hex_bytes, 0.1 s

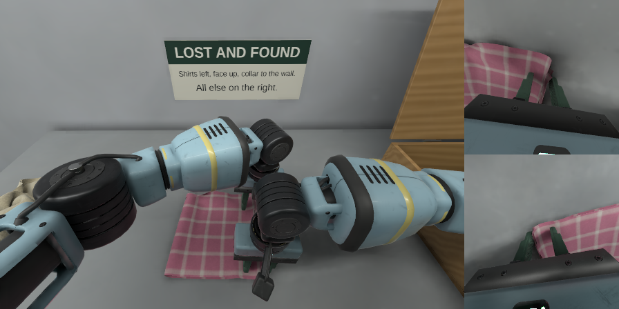R 51 460 190, -8 100 1, -100 -8 2, 34. L 52 460 342, -10 99 0, 99 10 -3, 33. Base. Head 0 40. Camera 474, 0 64 77, 100 0 0

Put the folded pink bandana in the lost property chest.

8008077FD7C77F4800C3B8027F0800835808802C3E800800800800800
